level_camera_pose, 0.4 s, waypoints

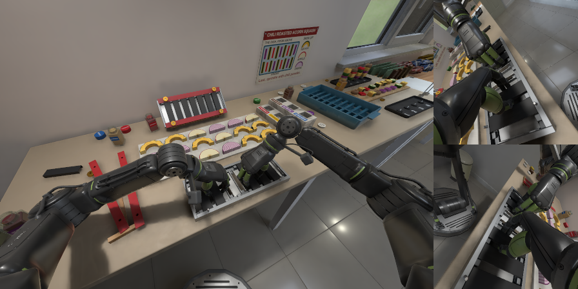R 125 483 319, 0 100 3, -91 1 -41, 27, tips 15 26 125, 24 68 125, 6 68 125, -10 43 56, -22 41 51. L -3 483 273, 1 100 -1, -91 1 -42, 27, tips 15 -26 124, 23 -68 125, 6 -68 125, -10 -42 56, -22 -42 51. Base. Head 0 44. Camera 513, 0 70 72, 100 0 0
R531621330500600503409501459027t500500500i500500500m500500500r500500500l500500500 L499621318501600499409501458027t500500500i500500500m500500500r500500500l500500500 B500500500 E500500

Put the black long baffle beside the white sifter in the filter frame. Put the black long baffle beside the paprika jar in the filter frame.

R531619330500600503409501459035t500495500i500505500m500505500r500499500 L500620319501600499409500458034t500504500i500496500m500497500l501501501
